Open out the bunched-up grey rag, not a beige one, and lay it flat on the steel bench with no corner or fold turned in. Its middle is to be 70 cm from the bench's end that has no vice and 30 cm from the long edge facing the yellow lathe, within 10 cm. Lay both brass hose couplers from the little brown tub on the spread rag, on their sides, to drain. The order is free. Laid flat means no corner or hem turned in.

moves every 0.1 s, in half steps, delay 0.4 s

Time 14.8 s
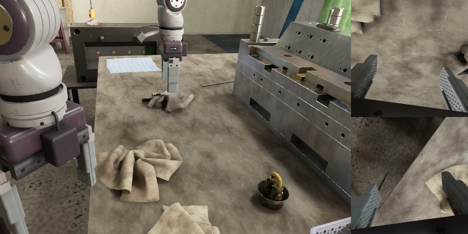C528 R462570318499600500554501584094e414463320 L500573441500600499475501597094e460460424

L471506565502460499500
L469506563500460500500
L469506563500462500500
L468508562502462499500
L472508556502466499500
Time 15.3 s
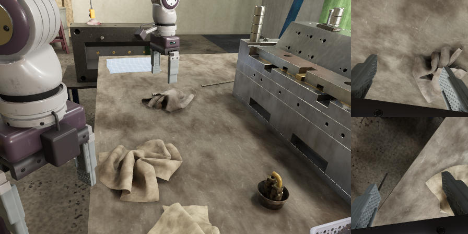C528 R462570318499600500554501584094e414463320 L494574460500600500439500579094e457462434

L477504545502472499500
L487500527
L494498507502496499500
L497498499
hold
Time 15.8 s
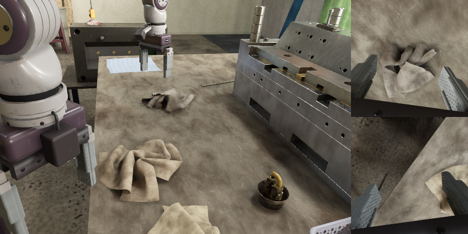C528 R462570318499600500554501584094e414463320 L488576475500600500418501557094e454465443

hold
hold
L497496499
hold
hold
hold
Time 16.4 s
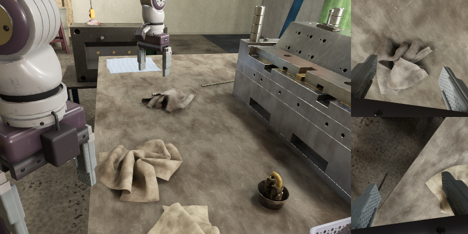C528 R462570318499600500554501584094e414463320 L487576475501600500417500556094e453465444

L499500498504508500496
L500502496509516501489
L500504496515522501500
L502506495520528501493
L503506492520532503500
L503506492521532505493
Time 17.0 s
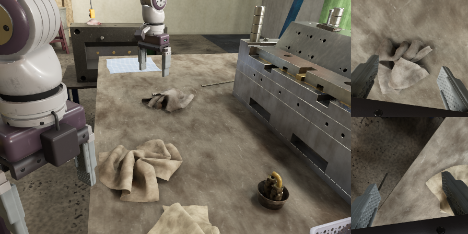C528 R462570318499600500554501584094e414463320 L488576475500600503421498561083e454465442

L502506493521532505500
L502506493521532505492
L502506493521530505500
L502506493522530507493
L503504492523530508500
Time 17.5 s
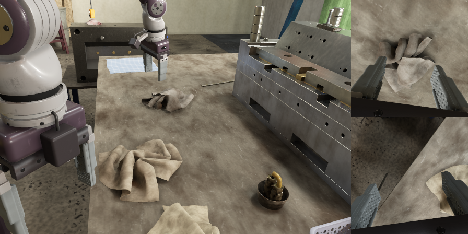C528 R462570318499600500554501584094e414463320 L489579473501597524444481580061e456465437

L502504495521530509493
L500506496521530511500
L502506495521528511493
L502504493524528512500
L502504493524528512493
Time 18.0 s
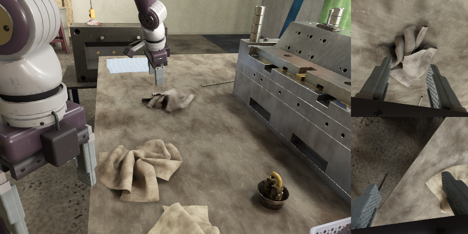C528 R462570318499600500554501584094e414463320 L490581472504591542469461587047e456468430

L502504495523528515500
L501508497521526516495e514522486
L502526506520522512500e525536497
Re498500501 L502544516517518511500e526552507
L503554525
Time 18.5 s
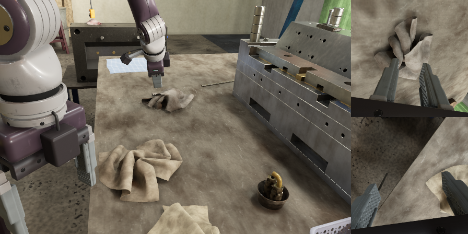C528 R462570317499600500554501584094e414463320 L491582471506581558495442581033e457474423

L501554532
L501534536
L500512534
L500500528
L499498520
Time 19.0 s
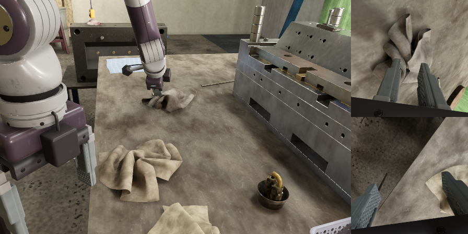C528 R462570318499600500554501584094e414463320 L493594476508575566510433574028e463487426

hold
hold
hold
hold
hold
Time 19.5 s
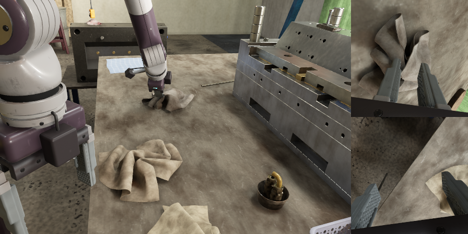C528 R462570318499600500554501584094e414463320 L493596482508575566510433574028e463489430

L498498501500502500472
hold
hold
hold
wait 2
L500482511493500498500
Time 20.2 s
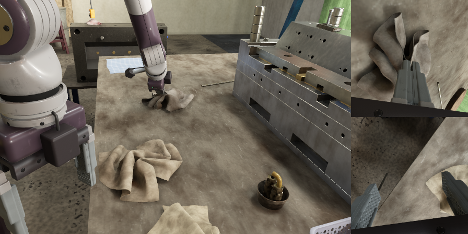C528 R462570318499600500554501584094e414463320 L494596483509575566510433574002e462489431

L501468525483500496500
L502464549474500495500
L502470568470500494500
L505482580470500494500
L506496583474500493500
L507506581481500495500
L506508577487498494500
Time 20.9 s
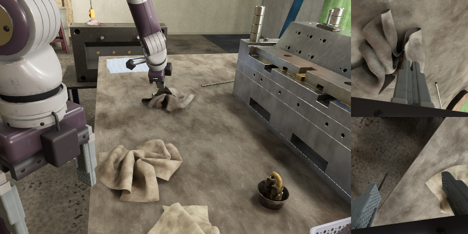C528 R462570317499600500554501584094e414463320 L494590492511585552509447584002e459481440

L504516571490498497500
L504526571490500497500
L503536570490500497500
L504542565491500499500
L503536552494500500500
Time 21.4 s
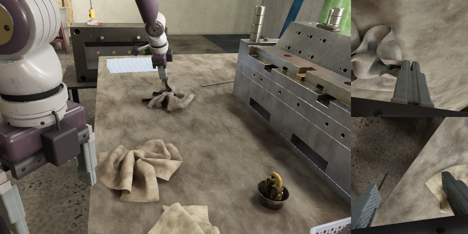C528 R462570318499600500554501584094e414463320 L496592511513592536506463593002e459485459

L501526536496500500500
L500512522497500499500
L498504507
hold
hold
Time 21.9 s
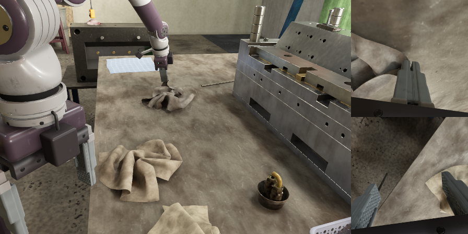C528 R462570318499600500554501584094e414463320 L497603527513595527506472596002e457505467

hold
hold
L496496501500498500500
L487492516502490495500
L476486533503482492500
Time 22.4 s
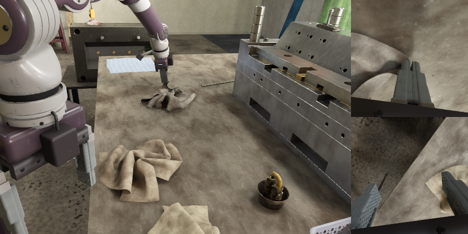C528 R462570318499600500554501584094e414463320 L497604529514595526506473596002e456507468

L466486550506474487500
L455490560507468484500
L448502561505466485500
L451514555504468488500
L457518544503474490500
L467514532502480493500
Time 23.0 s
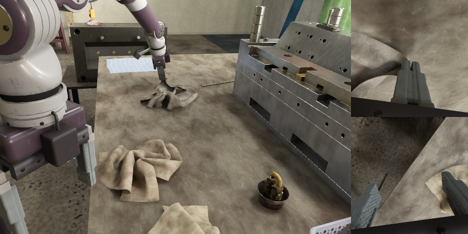C528 R462570318499600500554501584094e414463320 L490602539516593532486470594002e451508471

L480508516
L493500505501496497500
L499498498
hold
hold
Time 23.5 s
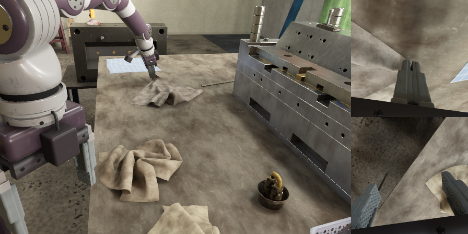C528 R462570318499600500554501584094e414463320 L481606550516592537464471589002e445516475

L496502501500500500510
L493506505500500500528
L495504504
hold
hold
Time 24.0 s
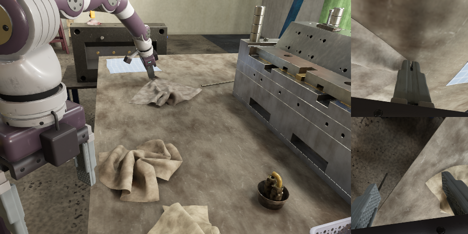C528 R462570318499600500554501584094e414463320 L481606550517591537463471588004e445517475

hold
hold
L499492496
L498462490499500498500
L497434480499496498504
L498434473493486494500
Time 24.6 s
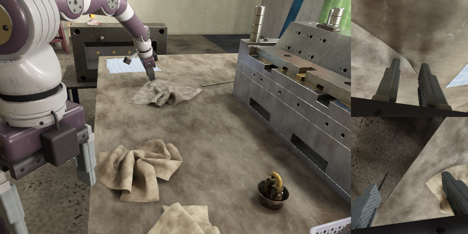C528 R462570318499600500554501584094e414463320 L480607551516591537463471588030e445519475

L502452467490474491504
L507470467488466490500
L507482469487464488505
L507486469487464488500
L506486470487464488504
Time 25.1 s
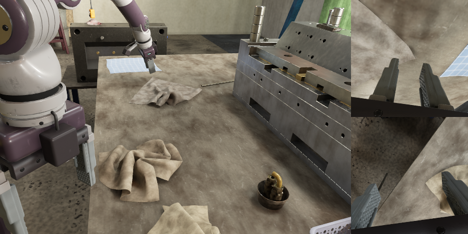C528 R462570318499600500554501584094e414463320 L481594545516592535450477584038e445502474

L506484470488464490500
L507486469488466490504
L508486471488464490500
L506486472488464490504
L506486472488464492500
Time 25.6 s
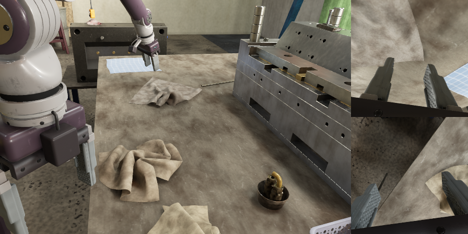C528 R462570318499600500554501584094e414463320 L483591538515594530426491566047e447495471

L506486470488464492504
L506488472488464492500
L506490472489464494503
L505494474489464494500
L503498475487464494503
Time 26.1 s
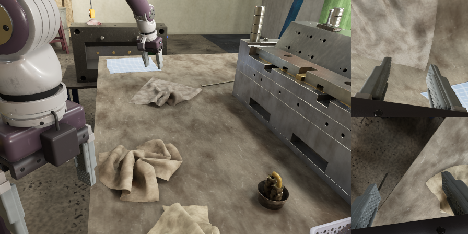C528 R462570318499600500554501584094e414463320 L485588530514596524406505534059e448490468

L503500473488464496500
L503500475489464498503
L501502476489462498500
L502504478489462498500
L501504476489464498500
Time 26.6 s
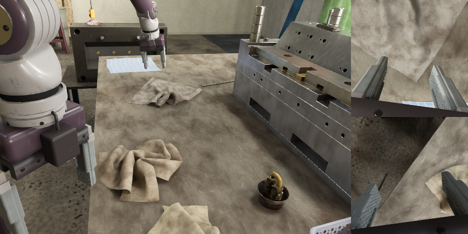C528 R462570318499600500554501584094e414463320 L487587524511598519401511503065e450488466

L502504478489464498505
L500504478489464500500
L500504478490462502503
L501504476490462502500
L501504476490462502500
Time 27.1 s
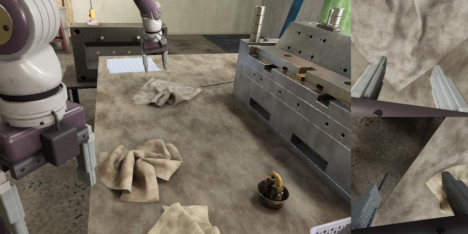C528 R462570318499600500554501584094e414463320 L488589517507599511407510464073e452488465

L501504476492464501500
L501504476493464503504
L501504480493466503500
L500502483493472503500
L498500490496484501500
